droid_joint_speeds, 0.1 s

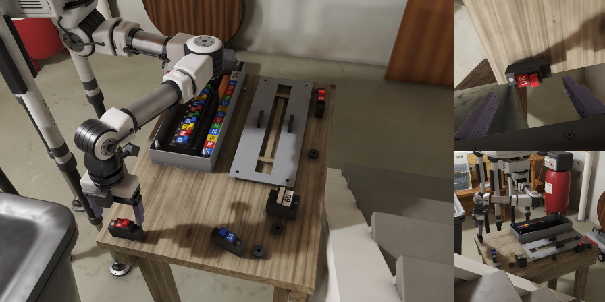R joints 13 89 85 111 91 89 156, 407 -459 95, -2 -11 -99, 99 -17 0, 91. Torso joints 603. Base. Camera 711 -937 856, -7 67 -74, 100 7 -4

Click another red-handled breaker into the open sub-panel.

[-0.02, -0.19, 0.15, 0.02, 0.23, -0.07, 0.02, 0.17, 0.016, 0.000, 0.000, 0.00]
